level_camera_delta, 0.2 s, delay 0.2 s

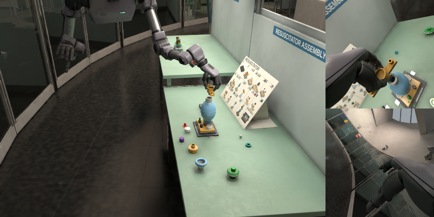R -476 444 1368, -1 65 -76, 39 -69 -61, 96, tips 15 -12 123, 26 105 124, 5 106 125, -16 106 122, -40 102 103. L 258 649 1523, 0 100 0, -92 0 39, 31, tips 15 -23 124, 22 -68 125, 5 -70 125, -12 -43 56, -28 -41 51. Base. Camera 916, -1 45 89, 100 2 0

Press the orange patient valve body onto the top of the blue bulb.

R500500500500500500500 L493509491500496500485t507454477i498526490m500525488r500500500l500500500 B500500500
